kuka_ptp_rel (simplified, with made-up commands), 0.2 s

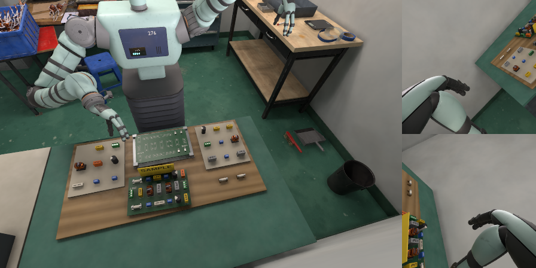R joints 35 48 -24 131 51 -74 39, 487 -131 252, 55 9 -83, 62 61 49, 81, tips 13 -10 103, 20 89 104, 5 90 105. L joints 134 45 83 108 29 131 7, 181 563 418, 0 0 -100, -100 0 0, 81, tips 13 10 103, 20 -89 104, 5 -89 105. Torso joints 312. Base. Camera 897 32 757, -57 17 -80, 23 97 5

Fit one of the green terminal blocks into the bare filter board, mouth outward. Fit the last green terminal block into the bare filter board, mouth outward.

R: PTP_REL {A1 -5.75, A2 0.36, A3 4.86, A4 0.72, A5 12.27, A6 -12.65, A7 7.18}
L: PTP_REL {A1 -0.11, A2 -0.03, A3 0.08, A4 0.02, A5 0.08, A6 -0.01, A7 0.02}
